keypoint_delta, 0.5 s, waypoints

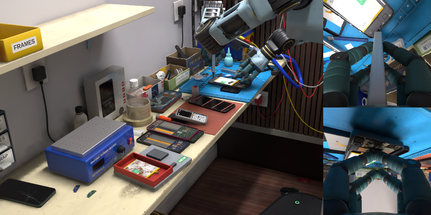R 274 605 1542, -71 70 5, -7 0 -100, 0, tips 17 -8 128, 19 1 126, -19 6 130, -19 -4 129. L 178 558 1640, 0 98 17, -99 2 -12, 7, tips 19 13 131, 19 -10 131, -19 -2 128, -19 8 131. Base. Camera 645, -2 42 91, 100 5 0

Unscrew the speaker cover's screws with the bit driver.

R499509502501502500501502500t502510496i500487493m500480488r500519489 L500501504560499490521499446t500484493i499525486m500517490r500477487 B500500500
